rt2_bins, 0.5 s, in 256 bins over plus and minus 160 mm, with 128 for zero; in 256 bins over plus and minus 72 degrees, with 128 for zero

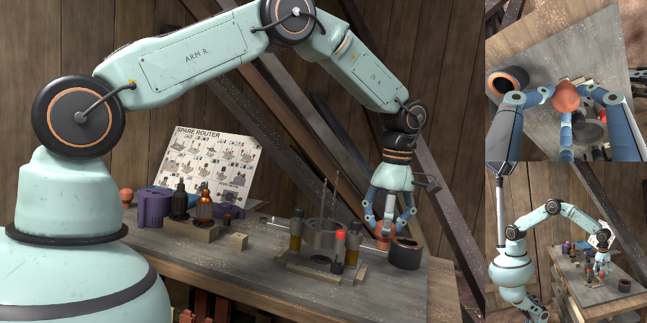R 314 -538 149, 0 0 -100, -31 95 0, 37, tips 0 -28 147, 23 13 146, -23 13 147. Base. Camera -543 -317 422, 97 13 -18, 15 -98 9

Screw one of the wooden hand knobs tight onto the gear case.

0 128 128 128 128 128 55 216 128 134 125 121 124 123 135 124 123 128 128 128
